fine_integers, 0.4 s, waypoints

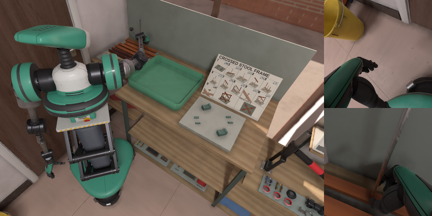R 738 -513 891, 40 14 -91, 63 -76 16, 19, tips 16 24 125, 15 73 126, 6 44 74, -10 40 66, -22 39 60. L -5 334 321, 5 -47 -88, 40 -80 45, 96, tips 15 12 123, 21 -106 124, 4 -106 125, -13 -107 122, -28 -104 102. Base. Camera -829 -190 1829, 62 -23 -75, -28 -96 6
73847,-51277,89136,28624,10783,6726,1932,1556,2379,12456,1511,7267,12554,614,4354,7430,-986,4000,6624,-2157,3902,5952,-502,33383,32073,25923,5610,-678,9600,1507,1200,12309,2110,-10567,12423,397,-10621,12530,-1255,-10690,12154,-2814,-10438,10221,0,0,0

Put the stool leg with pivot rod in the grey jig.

74252,-51649,89047,28207,10778,6907,1657,1428,2612,12350,1454,7269,12546,575,4353,7461,-988,4003,6631,-2139,3908,5951,-482,33386,32102,25929,5613,-683,9600,1502,1195,12310,2112,-10563,12425,397,-10616,12531,-1257,-10692,12153,-2815,-10435,10223,2,-3,0
